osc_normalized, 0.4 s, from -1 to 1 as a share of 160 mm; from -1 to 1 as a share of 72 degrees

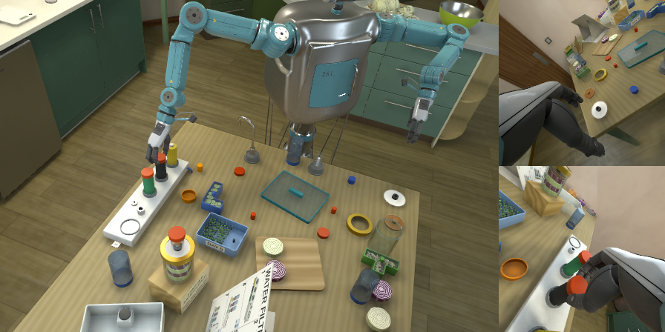R 135 -713 143, -1 -2 -100, 59 -81 1, 34, tips 15 19 124, 21 67 125, 5 68 125. L 396 200 233, 0 0 -100, -78 63 0, 88, tips 15 5 124, 21 -99 126, 4 -98 125. Base. Camera 1192 -944 1146, -63 36 -69, 42 90 9

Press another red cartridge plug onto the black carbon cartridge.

[-0.002, -0.003, 0.027, 0.000, 0.000, 0.000, 0.18, -0.007, -0.093, 0.016, 0.004, 0.067, 0.015, -0.001, 0.048, 0.010, 0.000, 0.000, 0.000, 0.000, 0.000, 0.000, -0.82, 0.000, 0.000, 0.000, 0.000, 0.000, 0.000, 0.000, 0.000, 0.000, 0.000, 0.000, 0.000]
